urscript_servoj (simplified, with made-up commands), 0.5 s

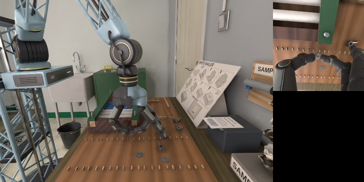R joints 46 43 14 107 -17 32 -18, 587 -370 44, 1 0 -100, 100 -5 1, 14, tips 0 -22 158, 30 106 171, 0 15 160, -30 109 169. Torso joints 566. Camera 596 -820 322, 3 96 -27, 100 -4 -5
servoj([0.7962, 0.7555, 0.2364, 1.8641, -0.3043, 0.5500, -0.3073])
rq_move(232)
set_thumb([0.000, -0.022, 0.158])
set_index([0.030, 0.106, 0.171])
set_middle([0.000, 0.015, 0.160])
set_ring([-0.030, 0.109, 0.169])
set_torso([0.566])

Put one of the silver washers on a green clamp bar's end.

servoj([0.7319, 0.6010, 0.2798, 1.9115, -0.2549, 0.6659, -0.2587])
rq_move(255)
set_thumb([0.000, -0.019, 0.157])
set_index([0.030, 0.101, 0.173])
set_middle([0.000, 0.011, 0.157])
set_ring([-0.030, 0.106, 0.171])
